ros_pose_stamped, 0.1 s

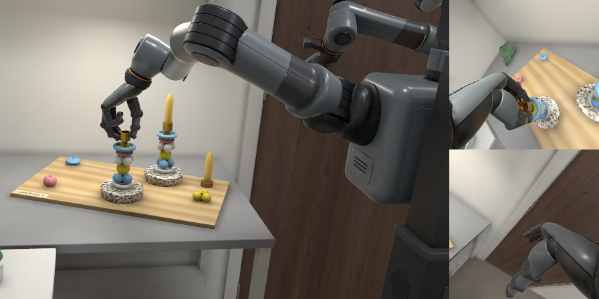R 498 87 1091, 0 0 -100, 100 0 0, 96, tips 17 -13 122, 29 106 123, 6 107 125, -18 107 121. L 408 598 981, -10 -19 -98, -42 -88 21, 21, tips 17 -27 123, 25 -64 124, 6 -65 124, -13 -41 63. Base. Camera -884 686 1382, 92 -25 -31, -22 -97 11
right_pose: {position: {x: 0.4977, y: 0.0867, z: 1.0910}, orientation: {x: 0.707, y: 0.707, z: 0.000, w: 0.000}}
right_gripper: {position: 0.0960}
right_thumb: {thumb_x: 0.0168, thumb_y: -0.0127, thumb_z: 0.1219}
right_index: {index_x: 0.0291, index_y: 0.1060, index_z: 0.1235}
right_middle: {middle_x: 0.0056, middle_y: 0.1070, middle_z: 0.1246}
right_ring: {ring_x: -0.0180, ring_y: 0.1068, ring_z: 0.1211}
left_pose: {position: {x: 0.4081, y: 0.5984, z: 0.9815}, orientation: {x: 0.970, y: -0.219, z: -0.031, w: 0.104}}
left_gripper: {position: 0.0207}
left_thumb: {thumb_x: 0.0168, thumb_y: -0.0273, thumb_z: 0.1230}
left_index: {index_x: 0.0251, index_y: -0.0642, index_z: 0.1245}
left_middle: {middle_x: 0.0056, middle_y: -0.0648, middle_z: 0.1241}
left_ring: {ring_x: -0.0132, ring_y: -0.0407, ring_z: 0.0634}
base: {forward: 0.0000, left: 0.0000, turn_left: 0.000}

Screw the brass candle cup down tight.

right_pose: {position: {x: 0.4980, y: 0.0863, z: 1.0909}, orientation: {x: 0.707, y: 0.707, z: 0.000, w: 0.000}}
left_pose: {position: {x: 0.4065, y: 0.5963, z: 0.9802}, orientation: {x: 0.891, y: -0.440, z: -0.051, w: 0.099}}
left_gripper: {position: 0.0057}
left_thumb: {thumb_x: 0.0172, thumb_y: -0.0357, thumb_z: 0.1206}
left_index: {index_x: 0.0243, index_y: -0.0582, index_z: 0.1228}
left_middle: {middle_x: 0.0056, middle_y: -0.0604, middle_z: 0.1228}
left_ring: {ring_x: -0.0132, ring_y: -0.0407, ring_z: 0.0610}
